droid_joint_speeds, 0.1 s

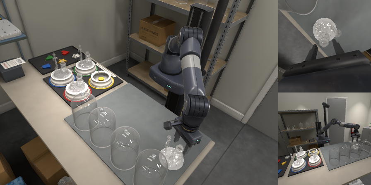R joints -40 64 36 0 80 59, 549 415 102, 0 0 -100, -32 -95 0, 52. Torso joints 518. Base. Camera 1031 569 763, -58 -49 -65, -69 72 8

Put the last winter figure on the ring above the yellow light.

[0.00, 0.02, 0.04, 0.00, -0.06, 0.00, 0.52, 0.000, 0.000, 0.000, 0.00]
